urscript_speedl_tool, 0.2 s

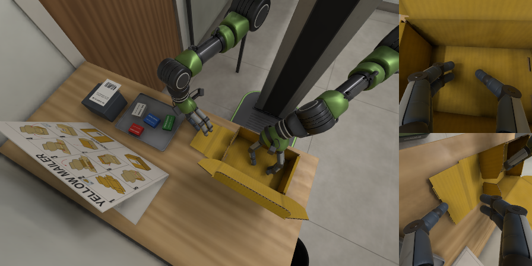R -18 621 294, 49 72 -49, 52 -70 -50, 59, tips 0 -42 147, 12 34 147, -12 34 146. L 189 648 161, -21 81 -54, -86 12 50, 37, tips 0 27 145, 12 -28 147, -12 -28 146. Base. Camera 670, -4 91 41, 100 5 0

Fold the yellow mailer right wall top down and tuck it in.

speedl(in_tool([0.006, 0.065, -0.031, 0.00, 0.00, 0.00]), a=5) # right
rq_move(166) # right
set_thumb([0.000, 0.012, -0.001]) # right
set_index([0.000, 0.000, 0.000]) # right
set_middle([0.000, 0.000, 0.000]) # right
speedl(in_tool([0.000, 0.000, 0.000, 0.00, 0.00, 0.00]), a=5) # left
rq_move(133) # left
set_thumb([0.000, 0.005, 0.000]) # left
set_index([0.000, 0.000, 0.000]) # left
set_middle([0.000, 0.000, 0.000]) # left
set_base([0.000, 0.000, 0.00])
